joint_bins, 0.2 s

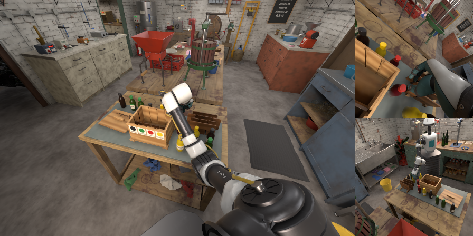R joints 34 19 94 -8 -97 38, 544 -415 177, 1 -1 -100, 68 -73 1, 14, tips 15 33 125, 24 61 126, 7 61 126, -10 41 66, -22 39 60. Torso joints 355. Base. Head -35 40. Camera 77 -52 664, 60 -43 -67, -57 -82 2

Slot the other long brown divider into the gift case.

117 156 128 157 135 136 37 128 128 128 128 128 128 128 128 128 128 128 128 128 128 128 128 128 128 128 128 128
